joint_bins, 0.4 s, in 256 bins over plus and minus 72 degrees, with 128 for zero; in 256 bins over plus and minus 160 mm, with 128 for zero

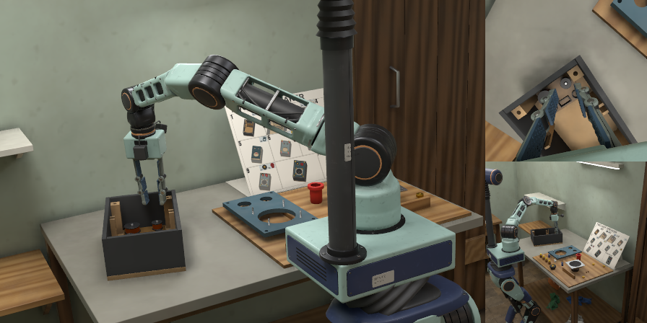R joints -46 62 -42 58 34 68 48, 630 283 115, 8 -6 -99, -60 -80 0, 36. Torso joints 355. Base. Camera -1165 812 796, 87 -39 -31, -43 -90 -7

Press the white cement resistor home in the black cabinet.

122 108 123 160 126 119 108 72 128 128 128 128
